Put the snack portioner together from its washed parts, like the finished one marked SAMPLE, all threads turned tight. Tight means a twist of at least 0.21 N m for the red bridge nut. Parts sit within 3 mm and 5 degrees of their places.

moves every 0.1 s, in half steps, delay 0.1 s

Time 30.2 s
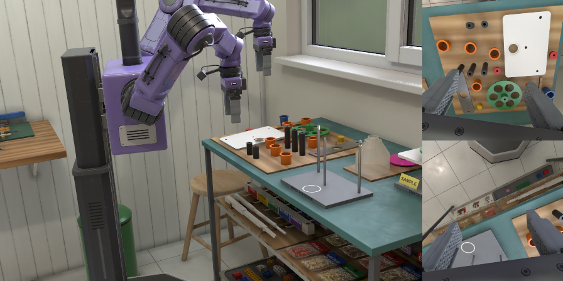C517 R510601636500600500486500599094e486524558 L543581714500600500486500599094e464517742

hold
R500494500 L500494500
R500482500e500482500 L500482500e500482500
R500464500e500464500 L500464500e500464500
R500448500e500448500 L500446500e500448500
R500436500e497442500 L500436500e499442498
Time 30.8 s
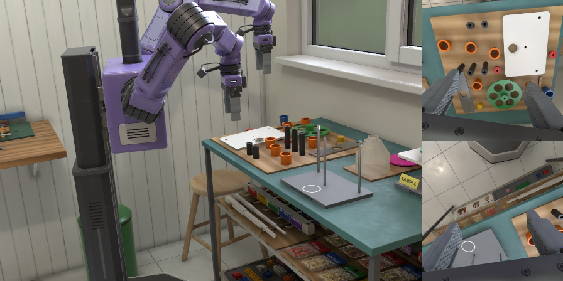C517 R510597636500600500486500599094e486519558 L543577714500600500486500599094e464512742

R500434500e494442499 L500434500e499442498
R500438500e497444500 L500438500e499444498
R500444500e500446500 L500444500e500446500
R500448500e500446500 L500448500e500446500
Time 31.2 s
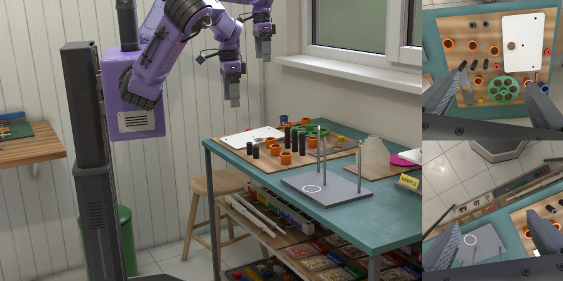C517 R510586636500600500486500599094e485509558 L543566714500600500486500599094e464503742

R500456500e504448502 L500458500e501448502
R500472500e506462501 L498472501e502460503
hold
L500496500
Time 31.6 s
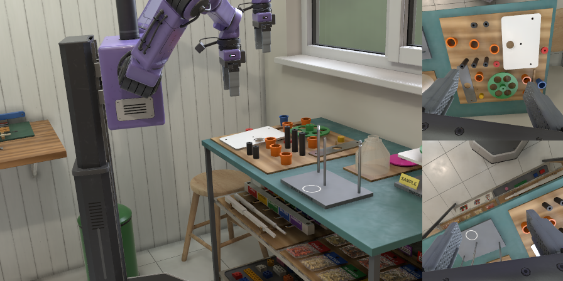C517 R510579636500600500486500599094e486502558 L543560714500600500486500599094e464496742

hold
hold
hold
L490512517
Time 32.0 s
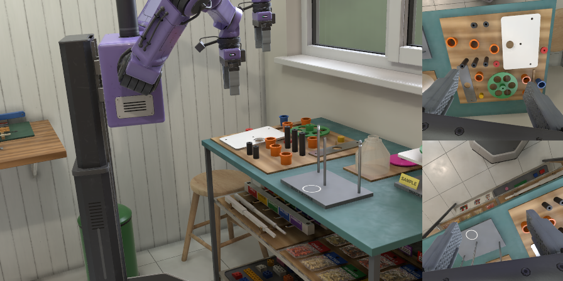C517 R510579636500600500486500599094e486502558 L543560714500600500486500599094e464496742

L481530538
L468550565
R498500501 L459564584
L452574594e455524574
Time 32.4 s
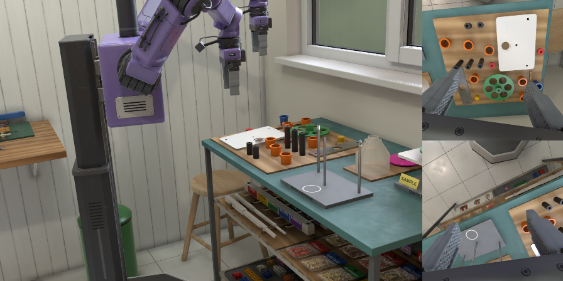C517 R510579636500600500486500599094e486502558 L539566722500600500486500599094e460497749

L450576598e455532577
L448578599e453536576
L450578598e452540570
L450578598e452542564
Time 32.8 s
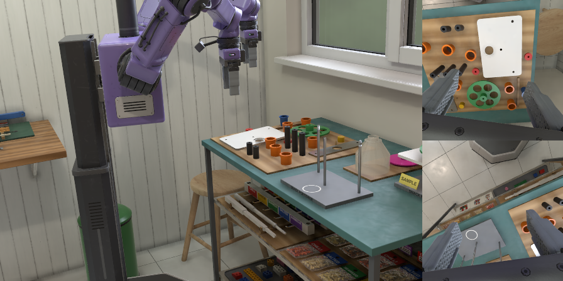C517 R510579636500600500486500599094e486502558 L530580739500600500486500599094e452503762

L452574594e453544558
L459562579e461540548
L469548559
L481528536
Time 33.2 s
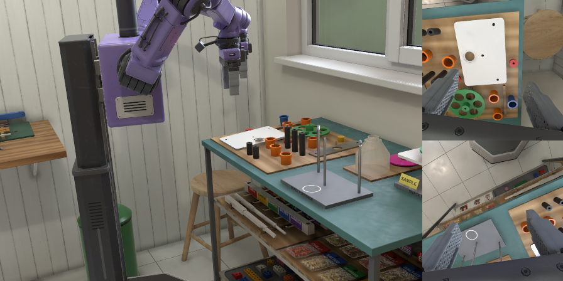C517 R510579636500600500486500599094e486502558 L523591753500600499486501599094e445510771

hold
hold
hold
L500500500
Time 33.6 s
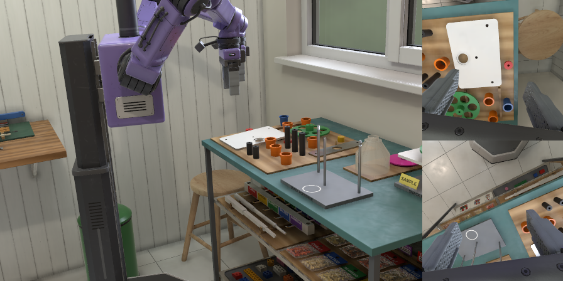C517 R510579636500600500486500599094e486502558 L522592755500600500486500599094e444511772

hold
B500500504
B499500516
B497500532
R498498504 L497500502 B495500548
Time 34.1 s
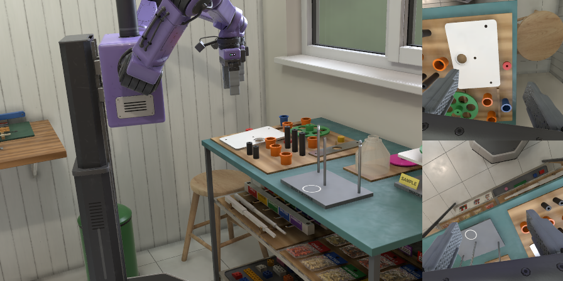C517 R511579638500600500483500599094e489502561 L519593758500600500483500599094e438511772

L494500505 B495500560
B494500567
B494500568
B494500565
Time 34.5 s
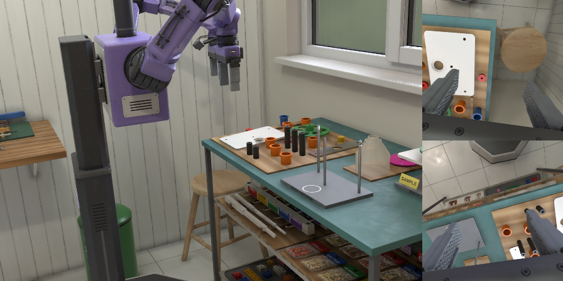C517 R509579654500600500466500594094e503502575 L495593774500600500465500594094e412511773

B495500558
B496500547
B497500532
B499500515
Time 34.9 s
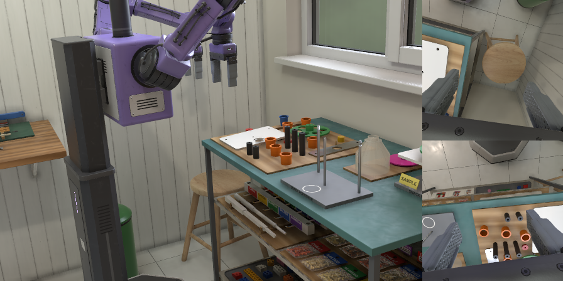C517 R505579668500600500451500587094e511502588 L472593783500600500451500587094e392511770

R502500496 L505500496
hold
hold
R500500500
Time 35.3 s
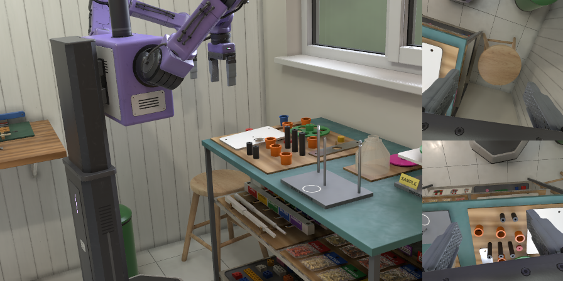C517 R505579669500600500450500586094e512502588 L471593784500600500449500586094e392511770

hold
hold
hold
R517514510500500500460
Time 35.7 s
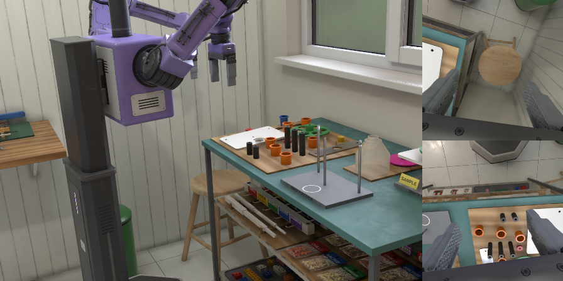C517 R505579669500600500450500586094e512502588 L471593784500600500449500586094e392511770

R532528524500500500460
R555546542500500500460
R571560554500500500482e540528562
R583570561e546536570
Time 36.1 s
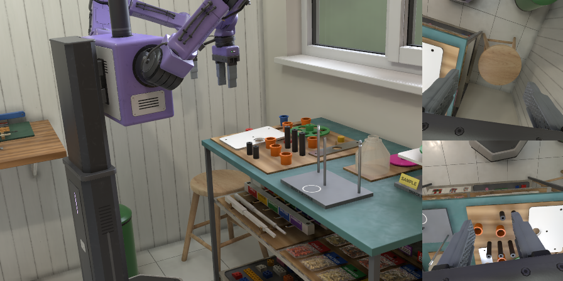C517 R512586674500600500450500586038e516504595 L471593784500600500449500586094e392511770

R587574563e546544573
R587574563e541546574
R587574565e538552573
R589574564e534556571
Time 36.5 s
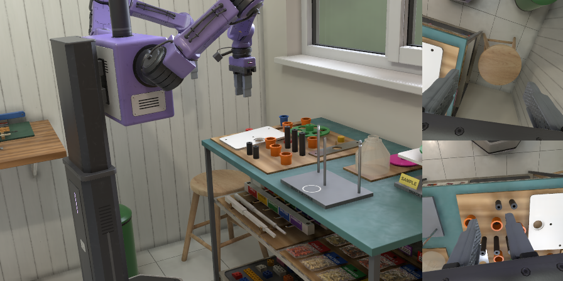C517 R525596684499600499450500586038e523512608 L471593784500600500449500586094e392511770

R589574564e531562574
R589574564e527568574
R589574564e522572575
R589574564e516578577
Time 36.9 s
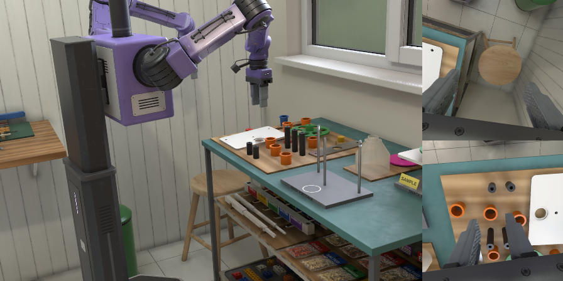C517 R540609695499600499450500586038e528523620 L471593784500600500449500586094e392511770

R589574564e509582577
R586574564e503590582
R585572562e494596581
R570560553e487586571
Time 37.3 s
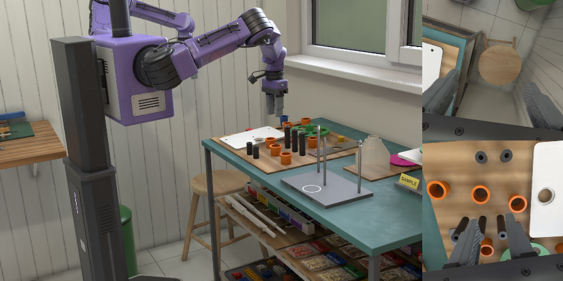C517 R555621706499600499450500586038e529538634 L471593784500600500449500586094e392511769

R554546540e485572561
R532526524e488544538
Re494520519
hold
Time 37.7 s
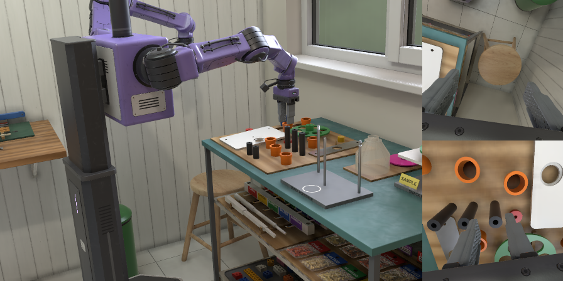C517 R563629712499600500450500586038e526547642 L471593784500600500449500586094e392511769

hold
hold
R501512502
R501522504
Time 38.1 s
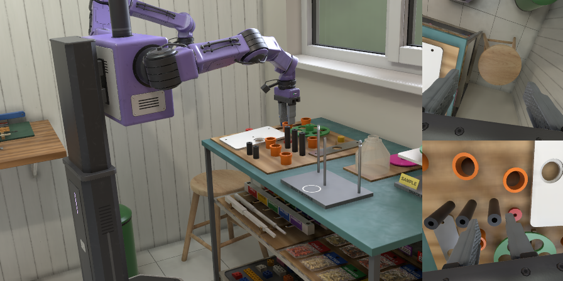C517 R563629712500600500450500586038e526547642 L471593784500600500449500586094e392511770

R499532506
R501530504
R498524501
hold
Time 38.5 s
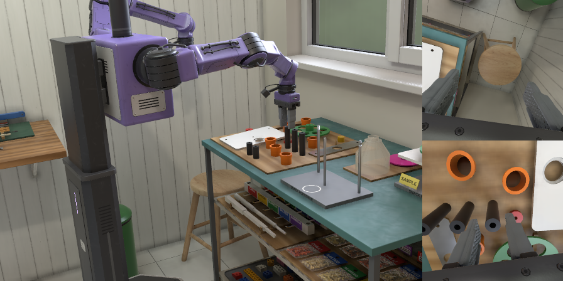C517 R563634713500600500450500586038e525551644 L471593784500600500449500586094e392511770

hold
R500500500499500498462
hold
hold
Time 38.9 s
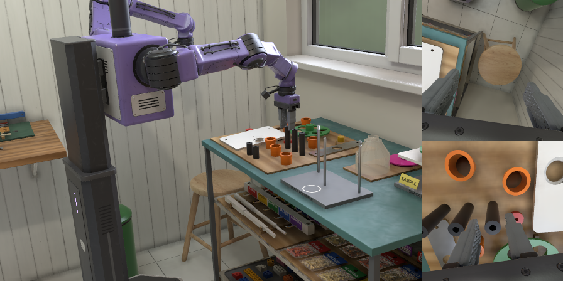C517 R563635713500600500450500586021e525551644 L471593784500600500449500586094e392511770

hold
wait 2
R499472498
R500444497
R503406488e512446469
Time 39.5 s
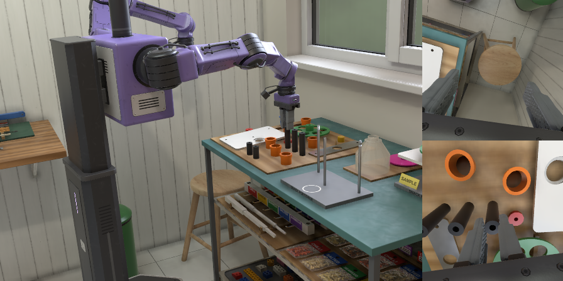C517 R563633713501600500450501586021e526548643 L471593784500600500449500586094e392511770

R505384476
R510376453
R514382431
R520404404
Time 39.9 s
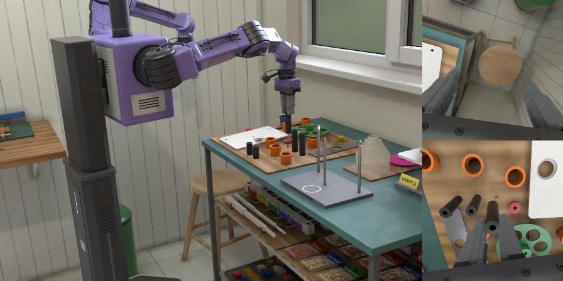C517 R565614708501600500450500586021e528536634 L471593784500600500449500586094e392511770

R526422385e516442389
R527436374e513454382
R529442370e508464381
R528444368e500470384
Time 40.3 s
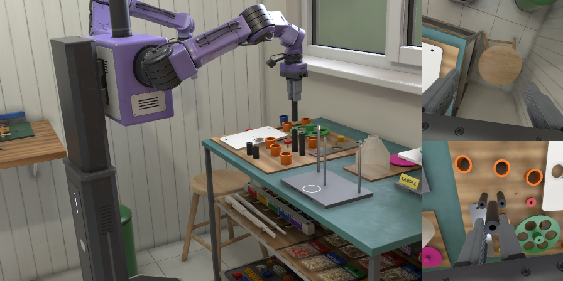C517 R569601690501600500450500586021e530527615 L471593784500600500449500586094e392511770

R528444368
R530444367
R530448367
R531462366e482502397
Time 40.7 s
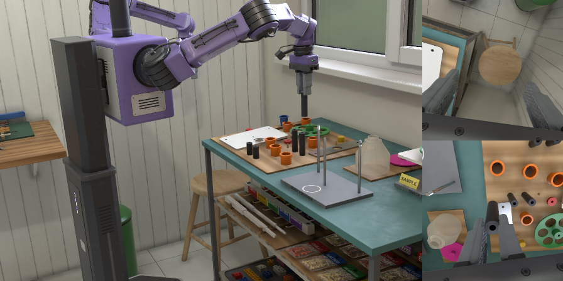C517 R574591668501600500450500586021e529523596 L471593784500600500449500586094e392511770

R530478367e481514402
R526500385e486522419
R520514412
R511516447
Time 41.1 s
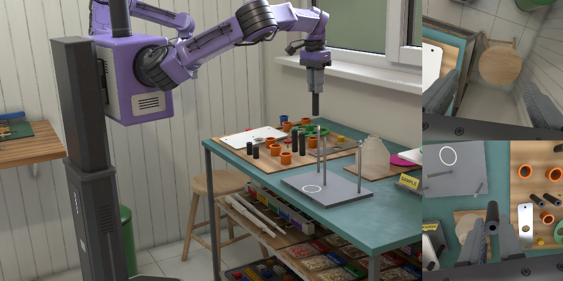C517 R579588647501600500450500586021e526525581 L471593783500600500449500586094e392511770

hold
hold
hold
hold
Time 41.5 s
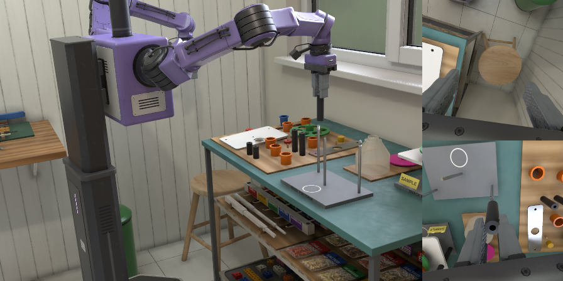C517 R580590643501600500450501586021e526526579 L471593784500600500449500586094e392511770

hold
R494506495
R490512493
R489516491
R491518491
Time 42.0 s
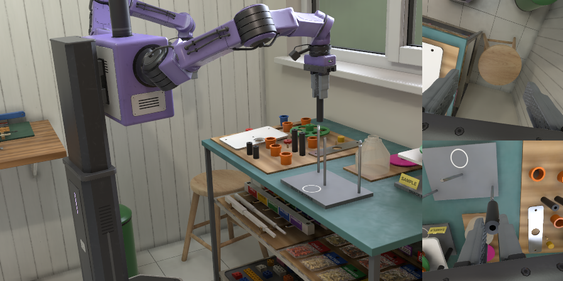C517 R579591642501600500450501586021e525527578 L471593784500600500449500586094e392511770

R496518495
R497518500
hold
hold
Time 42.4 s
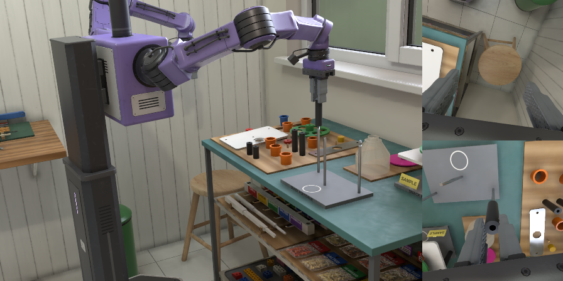C517 R578594641500600500450500586021e525528577 L471593784500600500449500586094e392511770

hold
R499500498
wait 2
R500522500
R500546500
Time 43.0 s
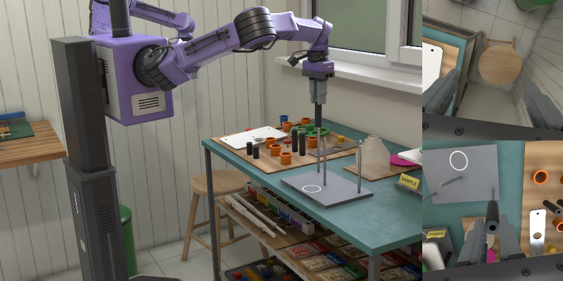C517 R578594641501600500450501586021e525528577 L471593784500600500449500586094e392511770

R500572500
R500584500e513534501
R500590500
R500592500
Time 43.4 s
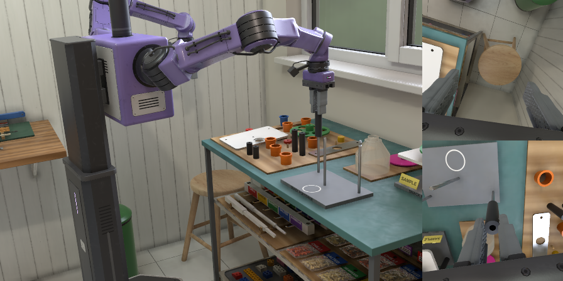C517 R578606641500600499450501587021e527532578 L471593784500600500449500586094e392511770

R500594500
R500592500
R500588500
R500578500
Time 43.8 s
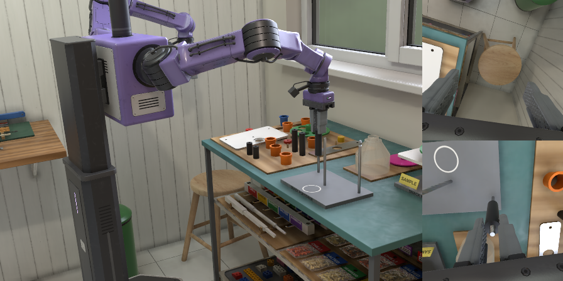C517 R578624641500600499450501587021e530537580 L471593784500600500449500586094e392511770

R499562498e510526510
R499542498500500500511e506522505
R500522500
hold
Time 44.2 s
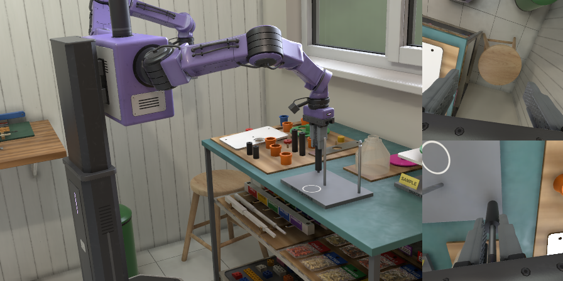C517 R578632641500600499450501586032e531541582 L471593784500600500449500586094e392511769

R500502500
hold
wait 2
R498472501
R500442503500500500506
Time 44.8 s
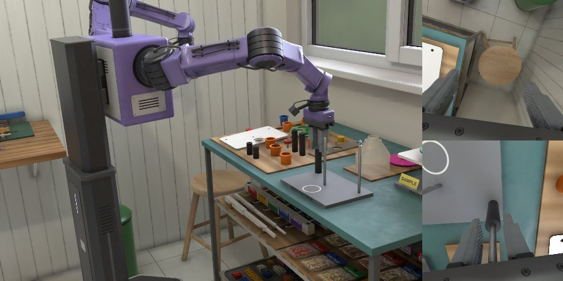C517 R578633641500600499450501586032e531541582 L471593784500600500449500586094e392511769

R500404507
R498384514e486462488
R493388542e493460510
R488414573
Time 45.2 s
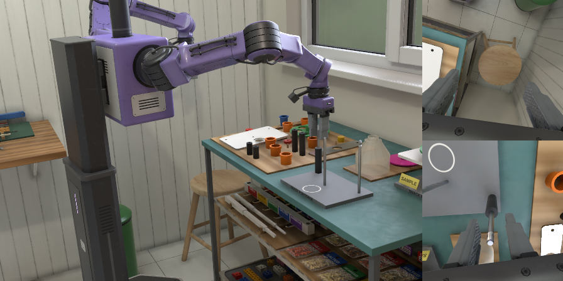C517 R578617643501600500450500587038e529534580 L471593784500600500449500586094e392511770

R485462602
R481504625
R479536631
R478550634e520524614
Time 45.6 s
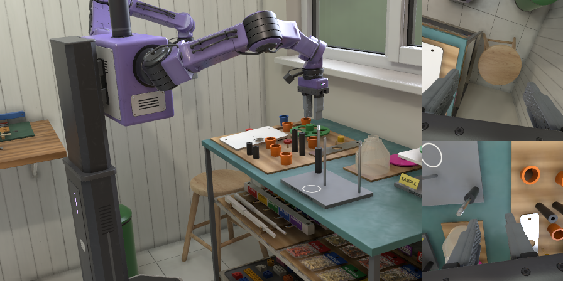C517 R575611660500600499450501587038e532531596 L471593784500600500449500586094e392511769

R479556631
R479558631503500500500
R480558633
R479556631
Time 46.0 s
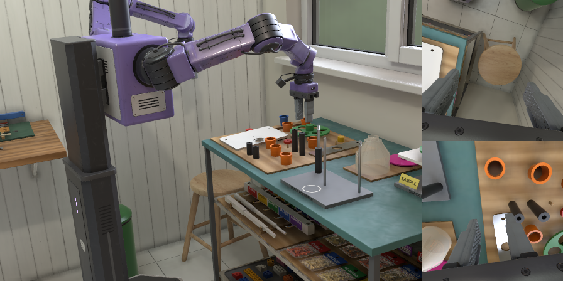C517 R572620682500600499450501587038e534537616 L471593783500600500449500586094e392511769

R482548612
R486538587
R492524550
hold
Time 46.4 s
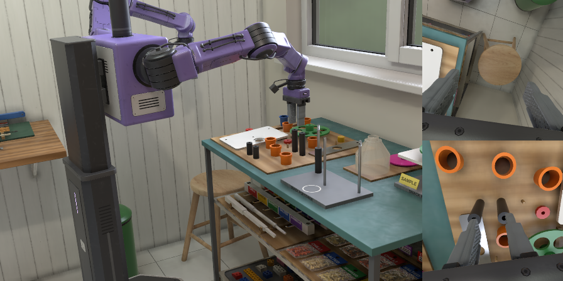C517 R569627700499600499450500587038e531544632 L471593784500600500449500586094e392511769

hold
hold
R500500500
hold
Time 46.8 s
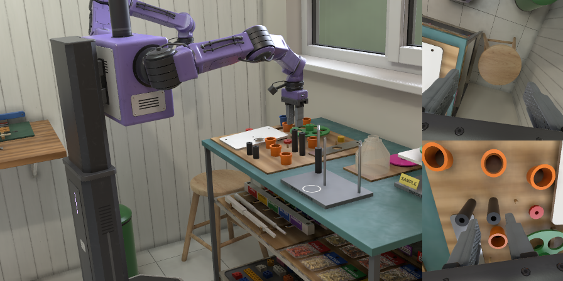C517 R569628701500600500450500586038e531544632 L471593784500600500449500586094e392511770

R500506500e503510498
R498520501
R498530501
R498536501
R498530501
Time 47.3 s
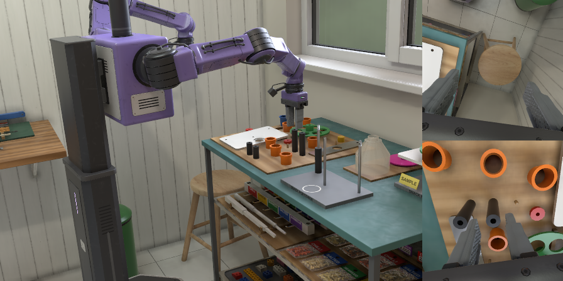C517 R568632702500600500450500587038e531547633 L471593784500600500449500586094e392511770

hold
hold
hold
R499500498500500500462
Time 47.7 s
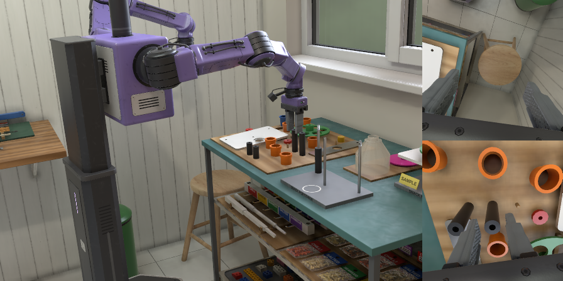C517 R568635702500600500450500587038e531549633 L471593784500600500449500586094e392511770

hold
hold
hold
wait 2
R500476500
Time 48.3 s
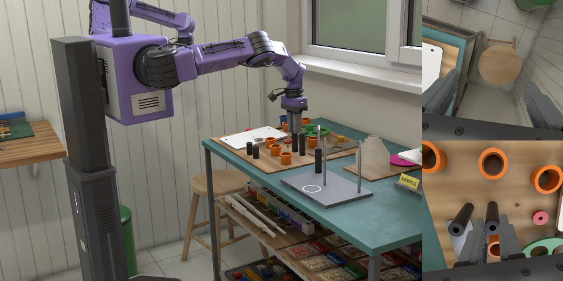C517 R568635702500600500450500586021e531548633 L471593784500600500449500586094e392511770

R502448499
R501412492
R500390480500502500500e503438463
R503382460500506500500e505432445
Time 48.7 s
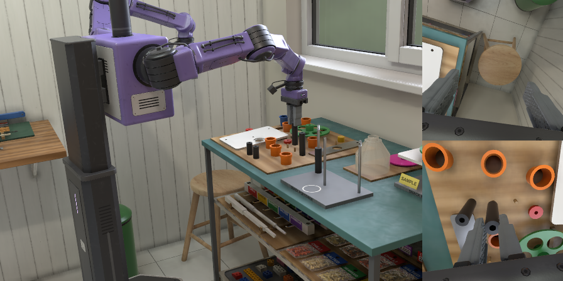C517 R568623701500600500450500587021e531541630 L471593784500600500449500586094e392511770

R507386441500508500500e504434430
R511404416498514501500e504440413
R513424395498518501500e502448400
R513438382500522503500
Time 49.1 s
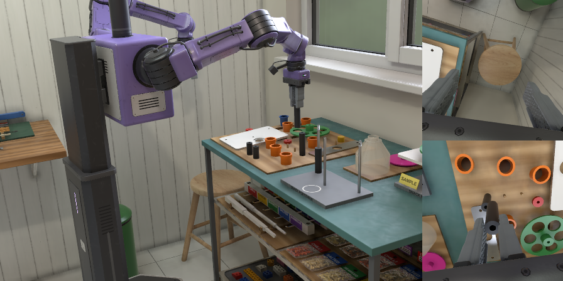C517 R570606688501600500456500590021e532530616 L471593784500600500449500586094e392511770

R514446376501522502500
R515448373498522501500
R515450373498522501500
R515450373498522501500e475484394
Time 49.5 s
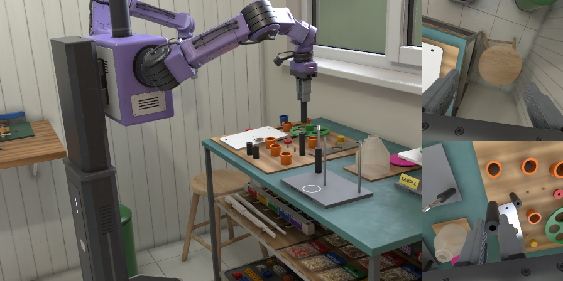C517 R573596665501600501469500595021e529524598 L471593784500600500449500586094e392511770

R513452372498524501500e473494394
R515458371498524501500
R514466369498522501500
R515474368498522501500
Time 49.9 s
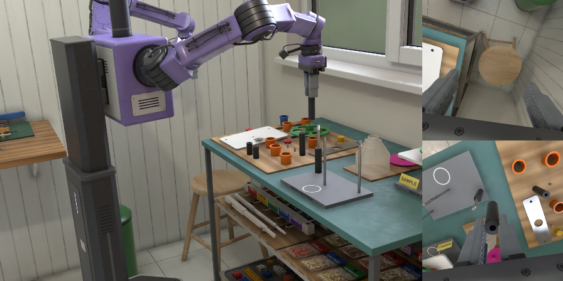C517 R575589646500600501481499598021e524523580 L471593784500600500449500586094e392511770

R514484366498522501500e463526408
R514498366498522501500e466542411
R515512371498522501500
R513522392498518501500
